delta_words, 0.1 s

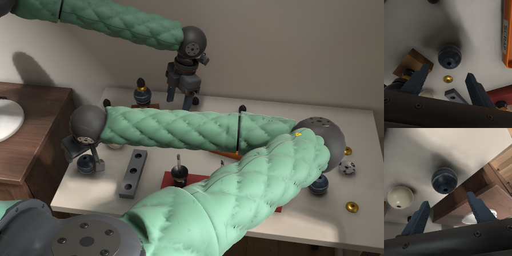R -320 832 734, -34 86 37, -74 0 -68, 70. L -63 826 907, -22 97 -15, 57 0 -82, 70. Base. Camera 913, -2 71 70, 100 2 0

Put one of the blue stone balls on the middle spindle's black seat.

R down 26 tipaway 0 L right 0 B500500500
